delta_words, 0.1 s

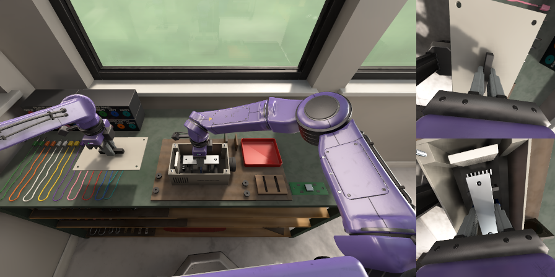R -30 625 387, 0 100 0, 0 0 100, 39. L -366 547 377, 0 100 0, -1 0 100, 13. Base. Head -6 52. Camera 726, 0 78 62, 100 0 0

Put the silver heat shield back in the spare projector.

R down 9 tipaway 0 close 5 L up 1 close 6
